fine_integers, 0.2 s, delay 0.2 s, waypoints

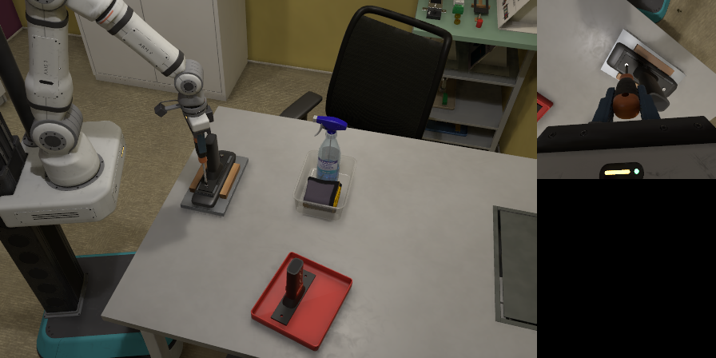R 423 5 232, 1 0 -100, -31 95 0, 31. Base. Camera 551 -1079 1199, 4 69 -72, 100 -7 -1
42313,451,23183,-4970,30887,24,3118,0,0,0

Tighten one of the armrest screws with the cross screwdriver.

42305,474,23907,-9351,29961,7,2162,35,1,0
